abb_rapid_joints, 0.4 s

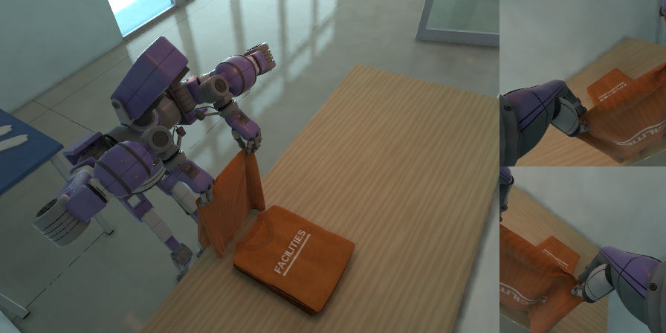R joints 147 46 -86 130 -95 90 -99, 423 -93 342, 0 0 -100, 100 5 0, 2, tips 23 32 125, 21 51 126, 3 46 125, -12 47 121. L joints 140 48 -78 131 84 -99 84, 417 118 342, -1 1 -100, -100 -5 1, 3, tips 11 -33 125, 21 -50 125, 5 -51 127, -13 -49 123. Torso joints 414. Base. Camera 948 -466 1134, -45 50 -74, 81 58 -10
T_ROB_R: MoveAbsJ [146.5,45.8,-86.1,129.8,-95.1,90.4,-98.7], vmax, fine, tool0;
T_ROB_R: g_MoveTo 1.6;
T_ROB_R: Set_thumb [23.0,31.7,124.7];
T_ROB_R: Set_index [21.2,50.7,125.8];
T_ROB_R: Set_middle [3.5,45.8,124.8];
T_ROB_R: Set_ring [-12.4,47.2,121.4];
T_ROB_L: MoveAbsJ [140.3,48.0,-78.4,131.5,83.7,-99.1,84.2], vmax, fine, tool0;
T_ROB_L: g_MoveTo 3.1;
T_ROB_L: Set_thumb [10.8,-32.5,124.6];
T_ROB_L: Set_index [21.5,-49.9,125.5];
T_ROB_L: Set_middle [5.2,-51.3,126.6];
T_ROB_L: Set_ring [-13.2,-49.1,122.8];
Set_torso [414.3];
Set_base [0.0,0.0,0.0];

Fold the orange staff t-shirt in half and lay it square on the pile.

T_ROB_R: MoveAbsJ [143.2,43.8,-89.4,121.8,-100.4,86.4,-104.3], vmax, fine, tool0;
T_ROB_R: g_MoveTo 0.3;
T_ROB_R: Set_thumb [21.0,74.4,102.6];
T_ROB_R: Set_index [17.2,23.6,111.4];
T_ROB_R: Set_middle [5.9,34.4,117.7];
T_ROB_R: Set_ring [-12.0,47.4,121.6];
T_ROB_L: MoveAbsJ [136.4,46.7,-80.8,123.7,77.3,-95.5,77.8], vmax, fine, tool0;
T_ROB_L: g_MoveTo 0.0;
T_ROB_L: Set_thumb [20.5,-76.5,101.8];
T_ROB_L: Set_index [18.5,-26.8,112.6];
T_ROB_L: Set_middle [5.0,-35.8,118.0];
T_ROB_L: Set_ring [-12.6,-47.4,121.7];
Set_base [0.0,0.1,0.0];
